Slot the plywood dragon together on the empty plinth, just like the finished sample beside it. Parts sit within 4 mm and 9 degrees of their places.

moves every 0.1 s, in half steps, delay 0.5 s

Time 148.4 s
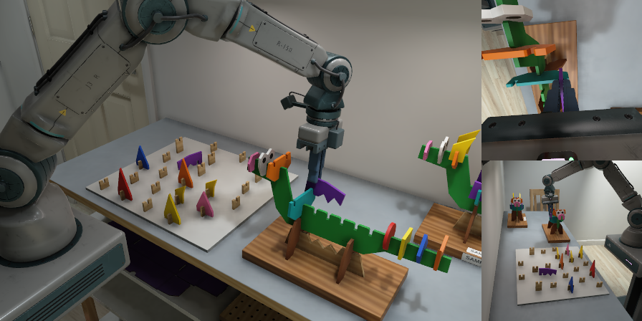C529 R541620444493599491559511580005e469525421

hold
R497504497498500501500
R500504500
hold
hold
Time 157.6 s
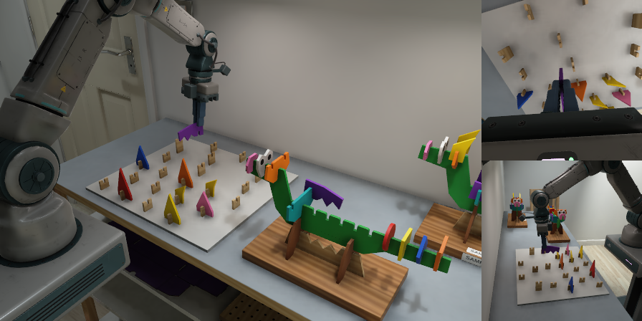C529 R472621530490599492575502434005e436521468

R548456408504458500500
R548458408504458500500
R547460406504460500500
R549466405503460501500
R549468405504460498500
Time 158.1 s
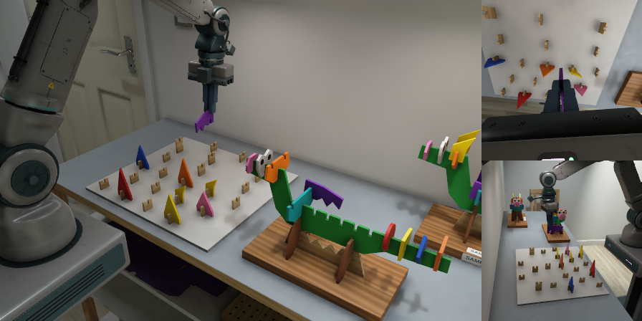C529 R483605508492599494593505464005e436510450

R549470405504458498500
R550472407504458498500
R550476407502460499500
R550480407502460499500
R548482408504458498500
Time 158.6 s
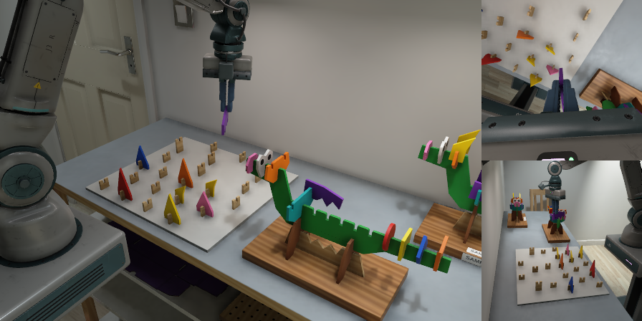C529 R495595484494600495600506500005e434505436

R548486408504458498500
R547492411504460498500
R546498413502460499500
R544508414502460499500
R543518417501458497500
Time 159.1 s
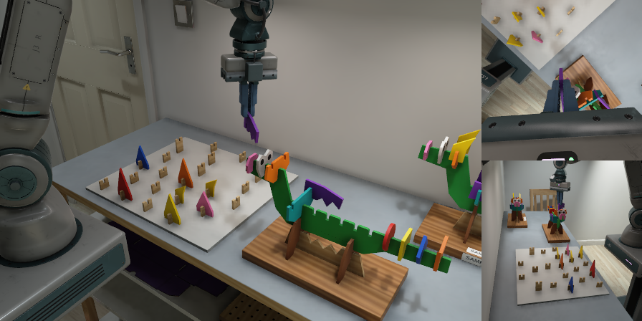C529 R508589461496600497593505535005e434503427

R541534422503458497500
R537550430503460497500
R530574444502474499500
R522590460500486500500
R512582477
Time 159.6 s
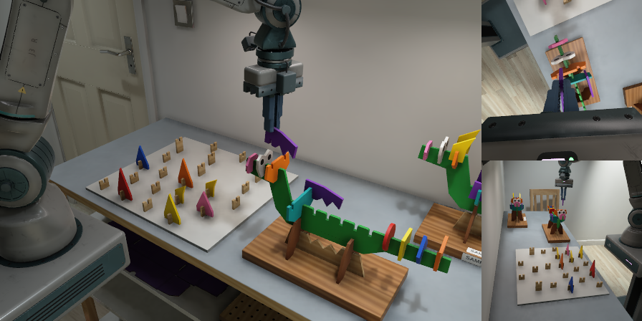C529 R519590438498600499575502566005e439504420

R505560491
R499530498
R498512501
hold
hold
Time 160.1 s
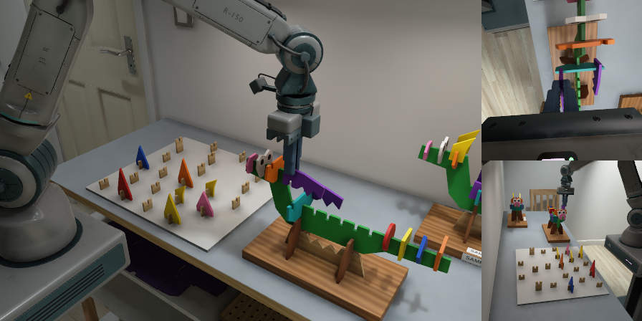C529 R526608426499600500560501580005e449509416

R503506501
R503512501499500498500
R503514501
R500512500
R496512495507500495500
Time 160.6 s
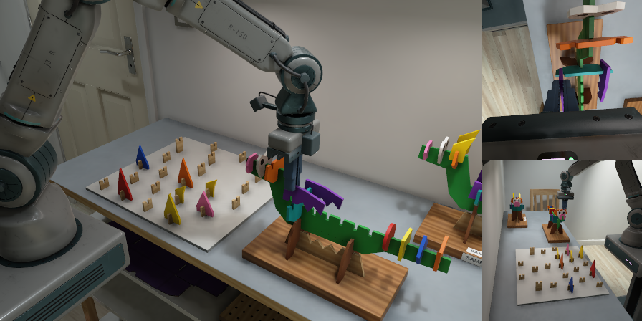C529 R526612425499600500560500580005e451510416

R493512490515500489500
R490512487518500486500
R491512489518500486500
R495512493511500491500
R497512499
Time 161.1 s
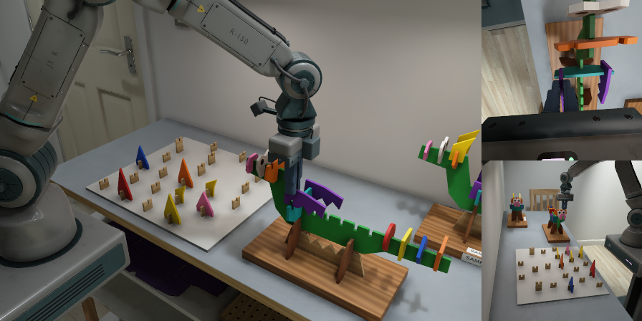C529 R527615425501600501560499580005e451510416

R500510500
hold
hold
hold
R501502502499500503500
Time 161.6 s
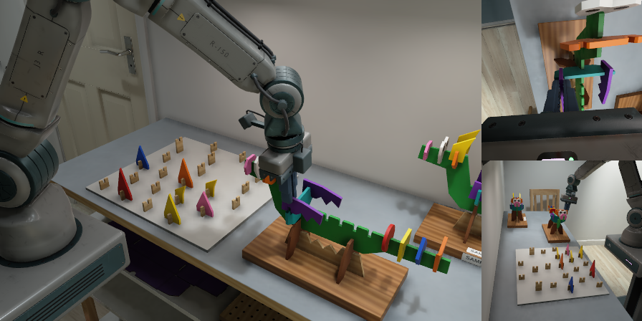C529 R525618423510599513559483579005e448508410

R503504503497500503500
R503508503497498503500
R502512504
R500512500
R499508498
R500506500
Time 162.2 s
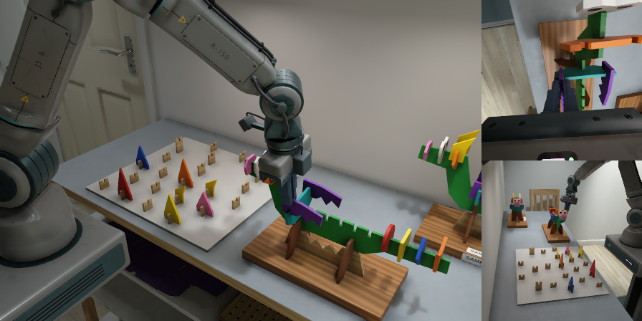C529 R525619423509599513559484579005e449509411

R500506500
hold
hold
hold
R501504502
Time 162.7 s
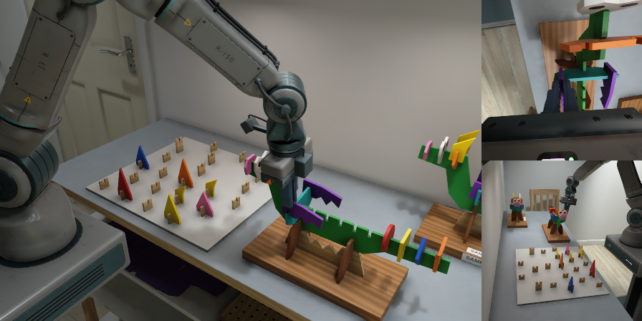C529 R525620423508599512559485580005e450509411

R501506502
R501510502
R501512502502500499500
R503512501
R503512501
R501510502
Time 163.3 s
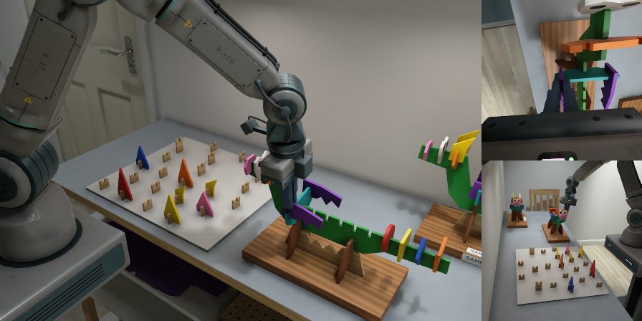C529 R525621423508599512559485580005e450510411

hold
hold
R502500504495498504500
R504496505490498507500
R505494507486500508500
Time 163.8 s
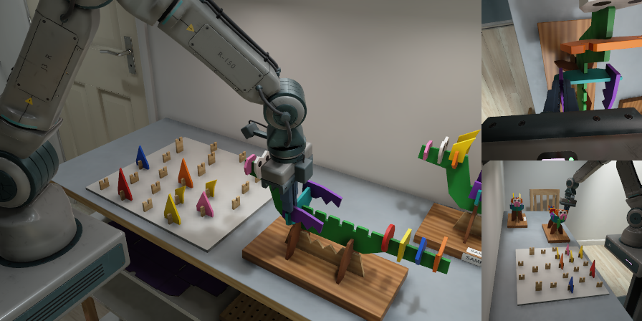C529 R526623424509599513559484579005e452510411

R506494508486502508500
R506494508486502508500
R505494507488502507500
R502496506
R501498502496500502510
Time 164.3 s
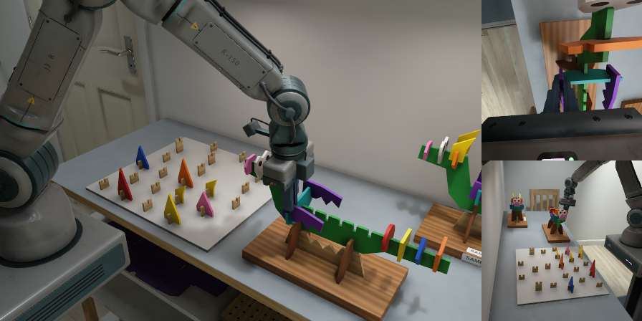C529 R526622424505600507559491580005e453511413

hold
R500500500500500500500
R500500500
R500496500
R501482502
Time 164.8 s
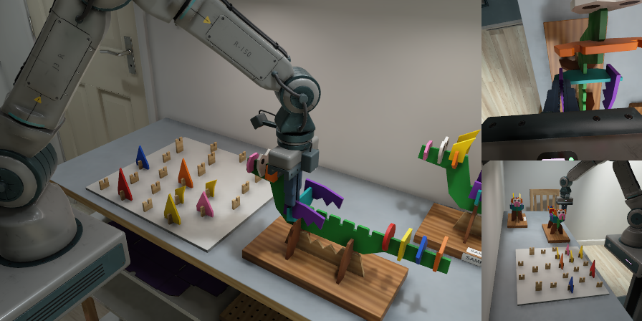C529 R527621426500600499560501580007e455512417

R498468501
R486462497
R469464494
R435476491
R407490492
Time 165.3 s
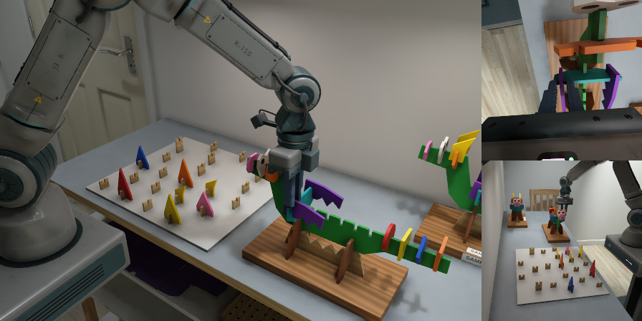C529 R527620426500600499560501580015e454512417

R390508501
R388520513501500502509
R395532529
R401538542
R410544558
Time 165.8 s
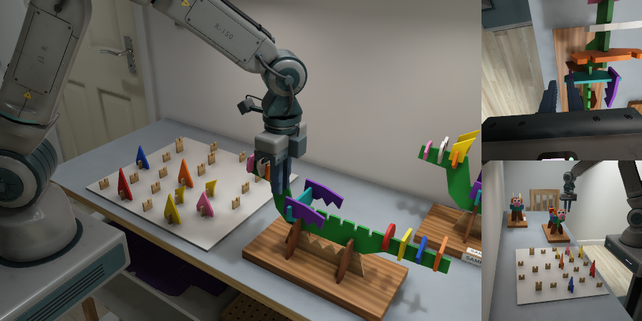C529 R515613424500600499560501580015e442505416

R421546570
R436548584
R449548594503500501500
R463546601
R476544606
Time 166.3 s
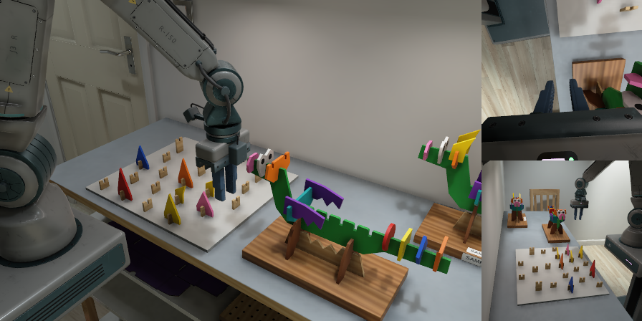C529 R489621432500600499560501580024e428500418

R489544607
R502542601
R506538576
R507532547
R504520520
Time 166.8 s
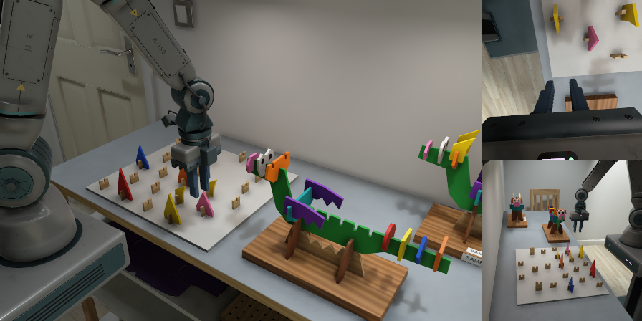C529 R476633456499600500560501580024e433503428

hold
hold
R500498500
hold
hold
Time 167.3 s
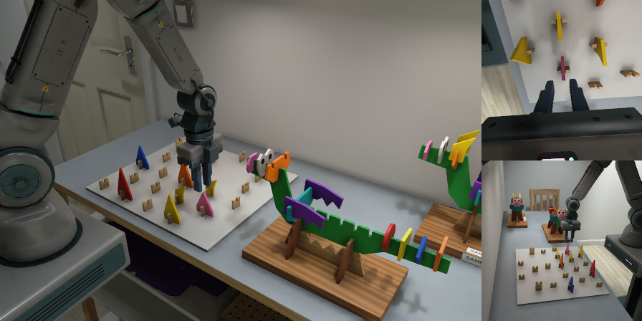C529 R477642473499600500560501580024e442509439

R500512500
R498526501
R498538501
R500540500
R500536500
R500526500
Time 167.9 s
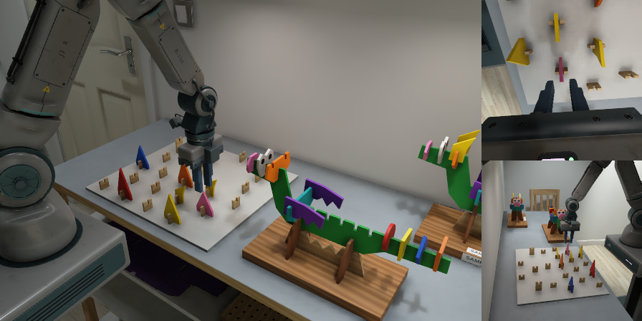C529 R477642473499600500560500580024e443510439

R500514500
hold
R500500500
R499498498500500500476
hold
